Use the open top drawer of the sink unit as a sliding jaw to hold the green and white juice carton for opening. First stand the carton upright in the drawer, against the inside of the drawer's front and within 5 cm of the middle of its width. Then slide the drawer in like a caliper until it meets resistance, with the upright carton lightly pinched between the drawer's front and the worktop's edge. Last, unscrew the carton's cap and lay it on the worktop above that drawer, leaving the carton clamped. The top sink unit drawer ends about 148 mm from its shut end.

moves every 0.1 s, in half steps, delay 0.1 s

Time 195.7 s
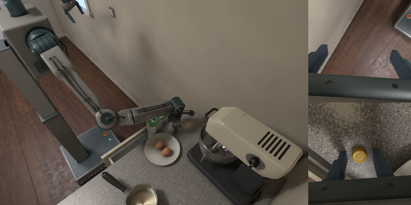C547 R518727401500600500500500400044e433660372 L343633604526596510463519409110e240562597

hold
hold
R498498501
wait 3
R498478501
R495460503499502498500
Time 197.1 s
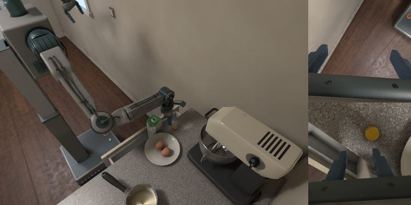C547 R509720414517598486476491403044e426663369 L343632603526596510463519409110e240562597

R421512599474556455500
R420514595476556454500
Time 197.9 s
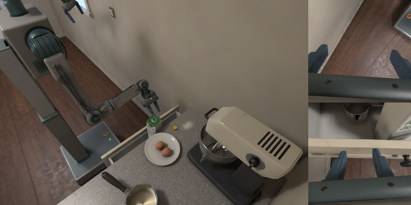C547 R490737437541575448425495434044e396696409 L343633604526596510463519409110e240562597

R504558491497510483500
R510536482498506489500
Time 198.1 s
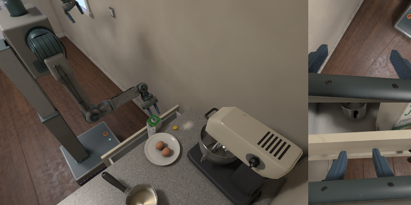C547 R490743437543572445423499437044e394697412 L343633604526596510463519409110e240562597

R513516480
R515506479
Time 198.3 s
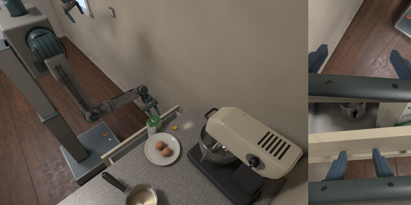C547 R491745435544571445422500438044e395696412 L343633604526596510463519409110e240562597

R511500484
hold
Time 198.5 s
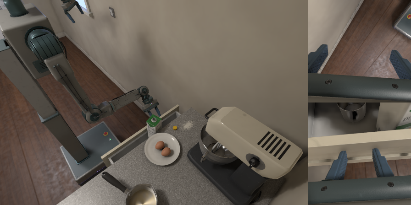C547 R492745434544571445422500438043e396696411 L343633604526596510463519409110e240562597

hold
hold
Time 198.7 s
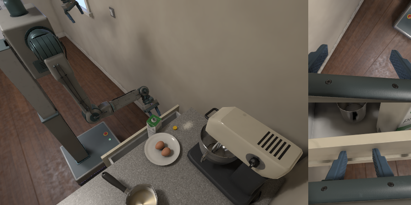C547 R492745434544571445422500438044e396696411 L343633604526596510463519409110e240562597

hold
R494492506
R485482517
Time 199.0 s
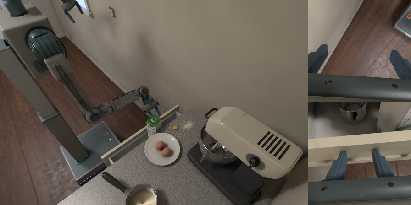C547 R492745434544571445422500438044e396696411 L343633604526596510463519409110e240562597

R472460531
R463438540
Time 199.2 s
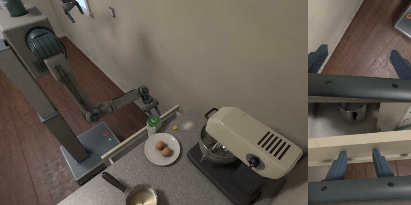C547 R492744435544571445422500438044e395696411 L343633604526596510463519409110e240562597

R464418541
R468410536
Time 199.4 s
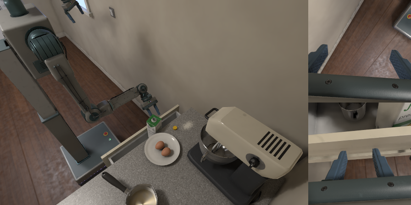C547 R488739439544571445422500438044e392697414 L343633604526596510463519409110e240562597

R475420528
R483438518
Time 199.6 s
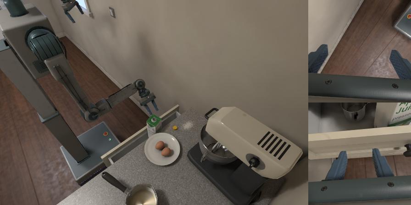C547 R486733442544571445422500438044e391698415 L343633604526596510463519409110e240562597

R491464508
R497482502
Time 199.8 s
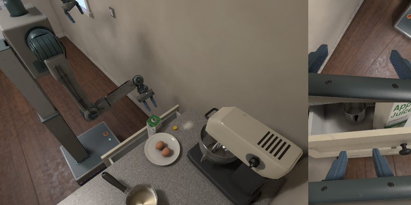C547 R484726444544571445422500438044e391698417 L343633604526596510463519409110e240562597

hold
hold
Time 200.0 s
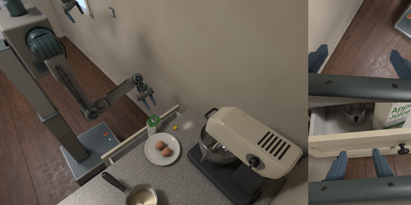C547 R484725444544571445422500438044e391698417 L343633604526596510463519409110e240562597

R499498498
hold
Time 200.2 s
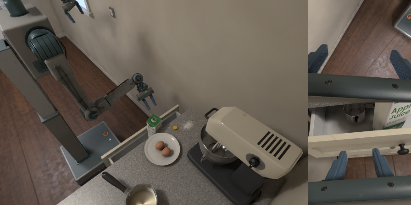C547 R484725444544571445422500438044e391698417 L343633604526596510463519409110e240562597

hold
hold
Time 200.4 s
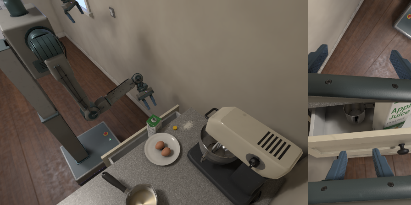C547 R484725444544571445422500438044e391698417 L343633604526596510463519409110e240562597

R501500497
hold
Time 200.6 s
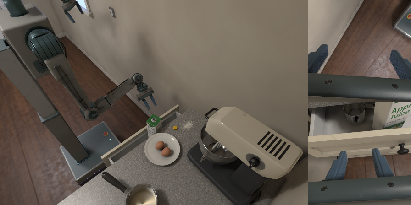C547 R484725444544571445422500438044e391698417 L343633604526596510463519409110e240562597

R500500496
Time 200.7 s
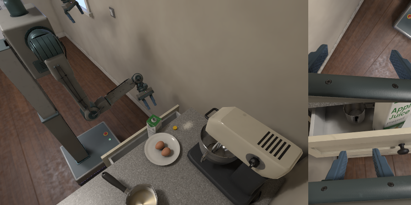C547 R484725444544571445422500438044e391698417 L343633604526596510463519409110e240562597

hold
hold
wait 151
done
